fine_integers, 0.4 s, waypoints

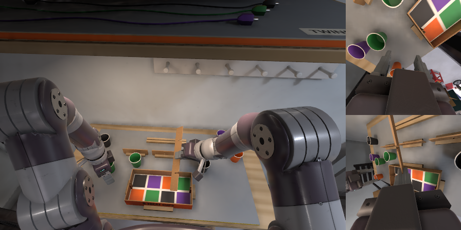R 398 5 171, 28 61 -74, 16 -79 -59, 2. L 324 287 129, 0 0 -100, -82 -57 0, 62. Base. Camera 24 6 766, 72 4 -70, 6 -100 0
39813,452,17063,-24431,-777,-4245,210,32410,28727,12914,27849,-14475,8,6229,0,0,0

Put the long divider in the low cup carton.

37123,2942,16194,-24947,-6210,-2999,37,32430,28742,12901,27844,-14472,6,6229,-12,-25,-3
